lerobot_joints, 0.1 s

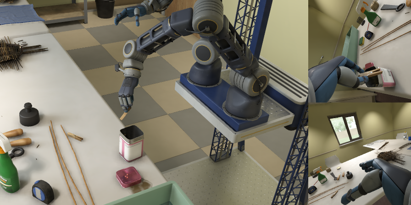R joints 61 3 -12 136 87 69 -63, 488 -368 365, 65 63 -42, 71 -71 2, 81, tips 13 -10 103, 18 89 104, 3 90 105, -11 90 102. L joints 3 36 44 110 106 -71 -65, 662 9 191, -9 20 -98, -78 -62 -5, 2, tips 13 -28 104, 14 -50 105, 6 -37 56, -9 -35 50. Torso joints 491. Camera 1208 1086 1022, -44 -71 -55, -87 48 6
{"right_j1.pos": 60.9, "right_j2.pos": 3.4, "right_j3.pos": -12.3, "right_j4.pos": 136.1, "right_j5.pos": 86.9, "right_j6.pos": 68.8, "right_j7.pos": -63.3, "right_grip.pos": 100, "right_thumb_x.pos": 12.5, "right_thumb_y.pos": -10.3, "right_thumb_z.pos": 103.3, "right_index_x.pos": 17.8, "right_index_y.pos": 89.0, "right_index_z.pos": 104.3, "right_middle_x.pos": 3.3, "right_middle_y.pos": 89.6, "right_middle_z.pos": 105.3, "right_ring_x.pos": -10.6, "right_ring_y.pos": 89.9, "right_ring_z.pos": 102.2, "left_j1.pos": 3.2, "left_j2.pos": 36.3, "left_j3.pos": 43.5, "left_j4.pos": 109.8, "left_j5.pos": 105.6, "left_j6.pos": -71.2, "left_j7.pos": -64.9, "left_grip.pos": 3, "left_thumb_x.pos": 13.3, "left_thumb_y.pos": -28.4, "left_thumb_z.pos": 104.3, "left_index_x.pos": 13.6, "left_index_y.pos": -49.8, "left_index_z.pos": 105.3, "left_middle_x.pos": 5.6, "left_middle_y.pos": -36.7, "left_middle_z.pos": 55.6, "left_ring_x.pos": -8.7, "left_ring_y.pos": -34.8, "left_ring_z.pos": 49.6, "t1.pos": 491.2}

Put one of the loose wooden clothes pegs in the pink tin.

{"right_j1.pos": 60.9, "right_j2.pos": 3.5, "right_j3.pos": -12.3, "right_j4.pos": 136.1, "right_j5.pos": 86.9, "right_j6.pos": 68.8, "right_j7.pos": -63.5, "right_grip.pos": 100, "right_thumb_x.pos": 12.5, "right_thumb_y.pos": -10.3, "right_thumb_z.pos": 103.3, "right_index_x.pos": 17.8, "right_index_y.pos": 89.0, "right_index_z.pos": 104.3, "right_middle_x.pos": 3.3, "right_middle_y.pos": 89.6, "right_middle_z.pos": 105.3, "right_ring_x.pos": -10.6, "right_ring_y.pos": 89.9, "right_ring_z.pos": 102.2, "left_j1.pos": 5.3, "left_j2.pos": 36.6, "left_j3.pos": 42.6, "left_j4.pos": 109.1, "left_j5.pos": 106.1, "left_j6.pos": -76.4, "left_j7.pos": -70.3, "left_grip.pos": 0, "left_thumb_x.pos": 13.8, "left_thumb_y.pos": -33.3, "left_thumb_z.pos": 103.0, "left_index_x.pos": 13.6, "left_index_y.pos": -45.9, "left_index_z.pos": 104.3, "left_middle_x.pos": 5.6, "left_middle_y.pos": -37.2, "left_middle_z.pos": 56.8, "left_ring_x.pos": -8.8, "left_ring_y.pos": -34.9, "left_ring_z.pos": 49.6, "t1.pos": 492.0}
